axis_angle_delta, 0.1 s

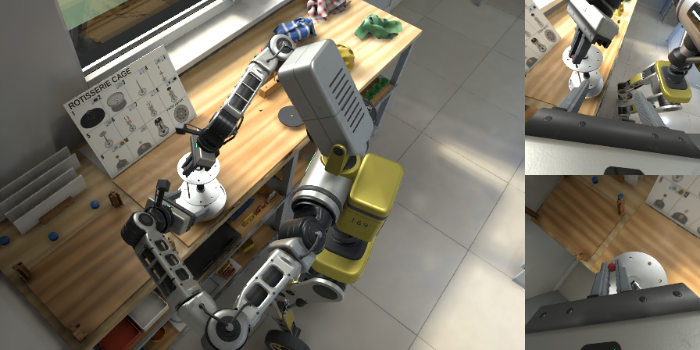R 442 113 256, 42 29 -86, 57 -82 0, 12. L 351 237 312, -10 -81 -57, -99 13 0, 80. Base. Camera -8 722 1276, 19 -55 -81, -91 -42 7

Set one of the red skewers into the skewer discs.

right position: 0.0 0.0 -1.5; rotation: -0.63 0.08 0.77 0.1; gripper: 0.0
left position: 0.0 0.0 0.0
base: 0.0 0.0 0.0
